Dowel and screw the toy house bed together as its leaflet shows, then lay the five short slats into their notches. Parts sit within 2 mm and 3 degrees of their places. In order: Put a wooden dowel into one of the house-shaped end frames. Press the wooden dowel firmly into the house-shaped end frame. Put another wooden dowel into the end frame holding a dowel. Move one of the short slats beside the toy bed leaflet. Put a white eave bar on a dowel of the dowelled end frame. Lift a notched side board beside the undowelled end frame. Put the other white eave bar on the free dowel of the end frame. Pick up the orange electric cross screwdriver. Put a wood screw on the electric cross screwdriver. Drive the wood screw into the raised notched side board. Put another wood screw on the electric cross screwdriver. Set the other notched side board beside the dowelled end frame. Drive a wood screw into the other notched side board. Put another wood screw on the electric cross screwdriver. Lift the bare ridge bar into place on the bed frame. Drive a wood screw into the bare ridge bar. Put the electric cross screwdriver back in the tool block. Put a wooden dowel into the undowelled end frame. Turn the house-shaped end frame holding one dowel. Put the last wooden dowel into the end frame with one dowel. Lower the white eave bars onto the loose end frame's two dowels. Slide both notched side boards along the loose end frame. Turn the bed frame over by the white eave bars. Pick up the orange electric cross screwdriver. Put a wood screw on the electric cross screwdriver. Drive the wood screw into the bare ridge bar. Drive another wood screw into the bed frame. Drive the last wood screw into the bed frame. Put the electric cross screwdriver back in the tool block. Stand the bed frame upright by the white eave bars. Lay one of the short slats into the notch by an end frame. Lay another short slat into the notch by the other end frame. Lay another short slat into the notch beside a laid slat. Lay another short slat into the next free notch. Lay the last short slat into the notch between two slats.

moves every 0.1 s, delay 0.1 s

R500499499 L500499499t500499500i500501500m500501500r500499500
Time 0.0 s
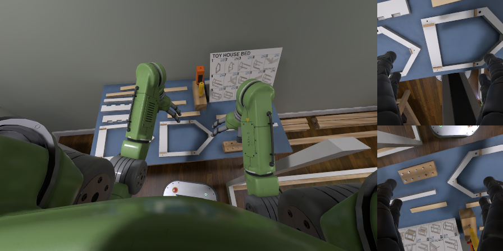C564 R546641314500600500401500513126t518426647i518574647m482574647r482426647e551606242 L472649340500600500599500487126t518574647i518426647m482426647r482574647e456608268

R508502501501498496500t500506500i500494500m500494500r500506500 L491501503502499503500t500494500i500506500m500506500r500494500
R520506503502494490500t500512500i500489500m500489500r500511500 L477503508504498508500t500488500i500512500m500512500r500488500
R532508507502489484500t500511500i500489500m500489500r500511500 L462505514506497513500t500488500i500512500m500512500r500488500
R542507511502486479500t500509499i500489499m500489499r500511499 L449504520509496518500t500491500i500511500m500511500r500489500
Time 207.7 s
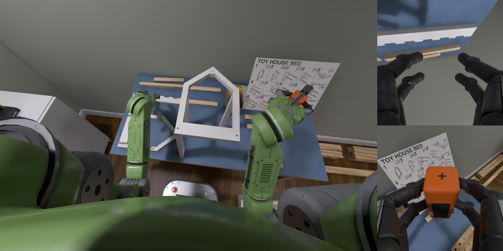C564 R590603325567547558567497426034t519477644i518528647m482526646r482476644e552628234 L450661377492573568405475516052t519534646i518466646m482466646r482534646e454638261

L519506523486528509500
L517505521487528509500
L515506519487528509500
L514506517486528509500
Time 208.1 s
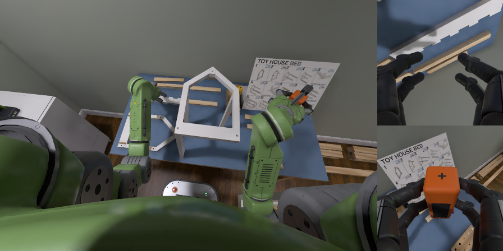C564 R590603325567547558567497426034t519477644i518528647m482526646r482476644e552628234 L458664385505584554421470554052t519534646i518466646m482466646r482534646e454636275

L512506515486527509500
L511507514487527509500
L509508512487528509500
L508509510487528509500
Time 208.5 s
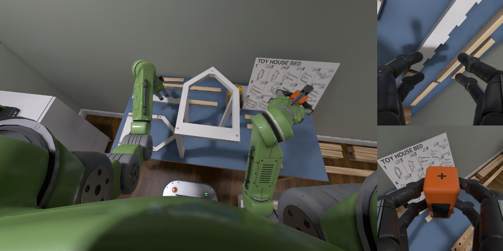C564 R590603325567547558567497426034t519477644i518528647m482526646r482476644e552628233 L464669392510595529460477589052t519534646i518466646m482466646r482534646e455626298

L506511507487527509500
L505512505487526509500
L503513503488525509500
L502515501490522508500
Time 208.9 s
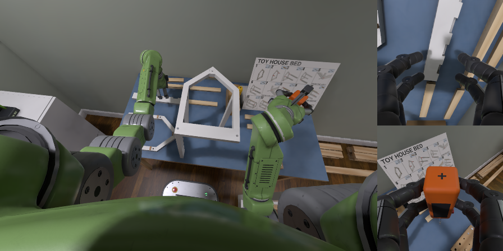C564 R590603325567547558567497426034t519477644i518528647m482526646r482476644e552628233 L466674394506599509496491600052t519534646i518466646m482466646r482534646e457618310

L501519500494514505500
L500521499497507503500
L500514499
L500504499
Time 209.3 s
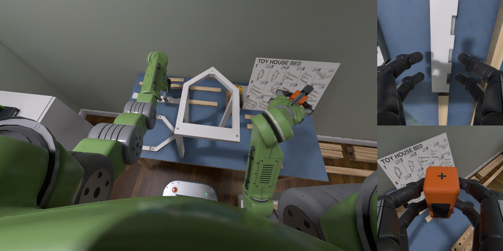C564 R590603325567547558567497426034t519477644i518528647m482526646r482476644e552628233 L466683394499600499516501599052t519534646i518466646m482466646r482534646e459611318

hold
hold
hold
hold
hold
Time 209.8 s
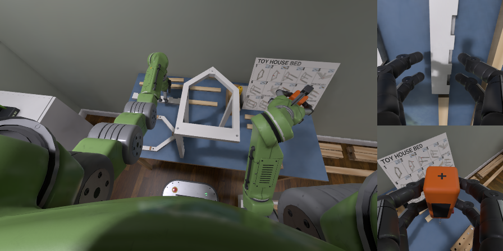C564 R590603325567547558567497426034t519477644i518528647m482526646r482476644e552628233 L466683394499600500515500599052t519534646i518466646m482466646r482534646e459611318

L499498499
hold
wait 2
L499508500
L498517501500500499500
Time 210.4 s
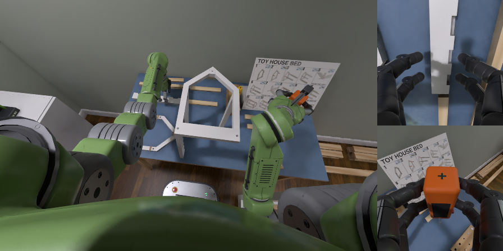C564 R590603325567547558567497426034t519477644i518528647m482526646r482476644e552628233 L466683394499600500515500599052t519534646i518466646m482466646r482534646e459611318

L499520500
L499518500
L500515500
L500511499
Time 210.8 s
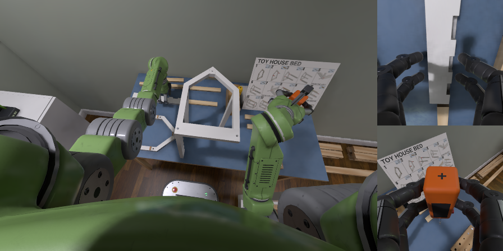C564 R590603325567547558567497426034t519477644i518528647m482526646r482476644e552628233 L465692395500600499515501599052t519534646i518466646m482466646r482534646e459607321

L500505499
Rt499536480i499444463r499551464
hold
Lt500497500i500502500m500503500r500498500
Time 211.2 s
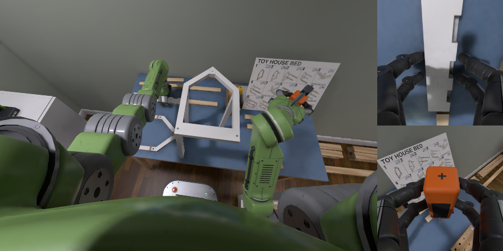C564 R590603325567547558567497426034t519477644i518528647m482526646r482476644e552628233 L465694395500600500515500599052t519534646i518466646m482466646r482534646e459606322

Lt500492500i500508500m500508500r500492500
Lt500498500i500501500m500501500r500499500
Lt500488497i500517496m500517496r500482496
Lt500474490i500537485m500537484r500463484
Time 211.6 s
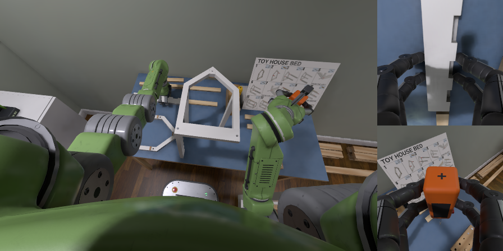C564 R590603325567547558567497426035t519477644i518528647m482526646r482476644e552628233 L465694395500600500515500599044t519530647i518470646m482470646r482530646e459606322

Lt500460479i500553468m500554467r500447467
Lt500459478i500554465m500555464r500445464
hold
Li500554465r500447465
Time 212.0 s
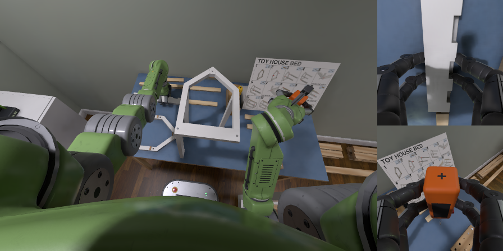C564 R590603325567547558567497426035t519477644i518528647m482526646r482476644e552628233 L465694395500600500515500599038t519526645i518473645m482473645r482526645e459606322

Lt500461479
hold
hold
hold
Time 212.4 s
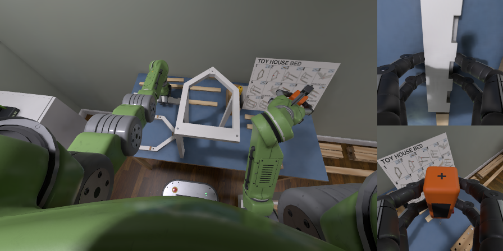C564 R590603325567547558567497426035t519477644i518528647m482526646r482476644e552628233 L465694395500600500515500599038t519526645i518473645m482473645r482526645e459606322

hold
Ri499444463m499446465r499551464 L499498497
hold
hold
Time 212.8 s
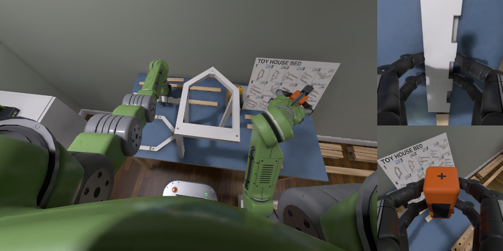C564 R590603325567547558567497426035t519477644i518528647m482526646r482476644e552628233 L465694395500600500515500599038t519526645i518473645m482473645r482526645e459607321

hold
L500483498500500499500
L500466498500500496500
L498452497500498486500
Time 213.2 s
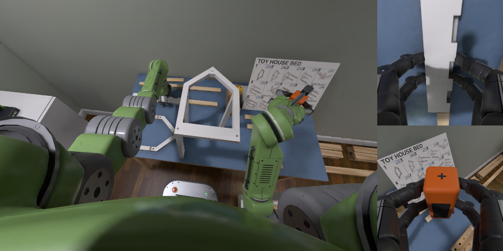C564 R590603325567547558567497426035t519477644i518528647m482526646r482476644e552628233 L465691395501600500515500599038t519526645i518473645m482473645r482526645e459609320

L497444494500496476500
L496440491499496471500
L495439488499497470500
Ri499444463m499446465r499551464 L496438486499497470500e473499494
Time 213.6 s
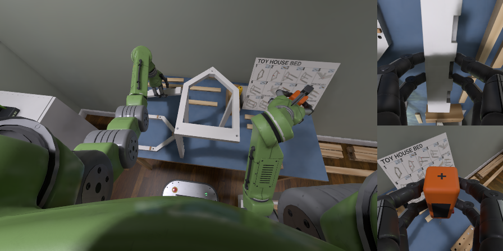C564 R590603325567547558567497426035t519477644i518528647m482526646r482476644e552628233 L465666392535594501509495599037t519526645i518473645m482473645r482526645e448613314

Ri499444463m499446465r499551464 L497439483498497470500e475499494
Ri499444463m499446465r499551464 L497442481498497469500
Ri499444463m499446465r499551464 L497446480499496468500
Ri499444463m499446465r499551464 L498456480499496467500
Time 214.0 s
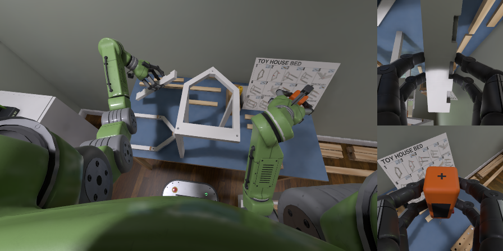C564 R590603325567547558567497426035t519477644i518528647m482526646r482476644e552628233 L465640385572569504501493600037t519526645i518473645m482473645r482526645e438614309

Ri499444463m499446465r499551464 L498467481499497467500
Ri499444463m499446465r499551464 L499483483499497467500
Ri499444463m499446465r499551464 L499498486499497468500
Ri499444463m499446465r499551464 L500514491499497471500
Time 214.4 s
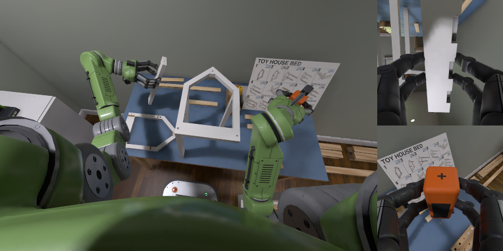C564 R590603325567547558567497426035t519477644i518528647m482526646r482476644e552628233 L465628379593535508493495600037t519526645i518473645m482473645r482526645e435618303

Ri499444463m499446465r499551464 L500524495499497476500
Ri499444463m499446465r499551464 L501528497500498485500
Ri499444463m499446465r499551464 L500525498500499493500
Ri499444463m498446465r499551464 L500514498500499498500
